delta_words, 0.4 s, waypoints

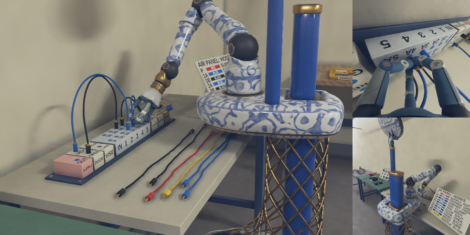R -176 454 1555, -56 73 -40, -53 -68 -50, 1, tips 0 -3 140, 10 4 144, -13 1 145. Base. Camera 530, -1 27 96, 100 3 0

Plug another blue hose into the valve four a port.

R right 2 down 10 tipaway 2 tipright 3 open 19t500513491i472485476m531488475 B500500500
